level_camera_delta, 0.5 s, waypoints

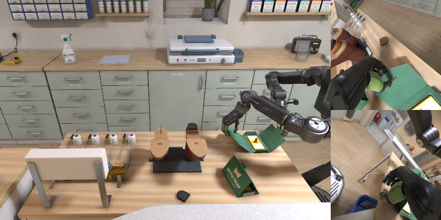R 652 755 1066, -14 97 -21, 4 -21 -98, 28, tips 15 25 124, 21 68 126, 4 68 125, -13 69 122, -27 71 109. L 351 704 1009, 26 97 -3, 96 -26 -12, 19, tips 15 -30 125, 21 -65 125, 4 -64 125, -12 -64 122, -27 -67 110. Base. Camera 789, 0 49 87, 100 0 0

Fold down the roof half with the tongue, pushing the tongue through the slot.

R481487499496502503499t500500500i499500500m501499500r500500500l500499500 L541464501499500500483t500491500i500508500m500509500r500509500l500511500 B499500500
